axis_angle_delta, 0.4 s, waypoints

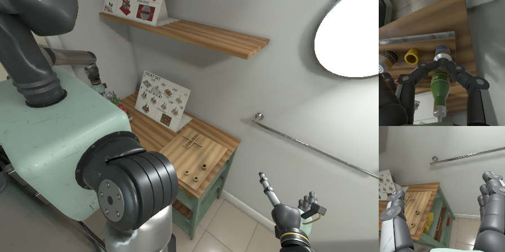R 408 -462 353, 91 35 -21, 30 -92 -25, 126, tips 0 -75 145, 23 74 147, 0 74 147, -23 74 147. L 406 700 116, 0 0 -100, 36 93 0, 9, tips 0 15 145, 23 -102 129, 0 -12 146, -23 -96 135. Base. Camera 5 -393 851, 57 45 -68, 64 -76 4

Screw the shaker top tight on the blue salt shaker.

right position: 0.0 0.0 0.0; index: 0.0 0.0 0.0; middle: 0.0 0.0 0.0; ring: 0.0 0.0 0.0
left position: -0.2 0.1 -0.7; rotation: 0.00 0.00 -1.00 40.3; gripper: 0.9; thumb: 0.0 -0.1 -0.1; index: 0.0 0.0 0.0; middle: 0.0 0.0 0.1; ring: 0.0 -0.5 -0.4
base: 0.0 0.0 0.0
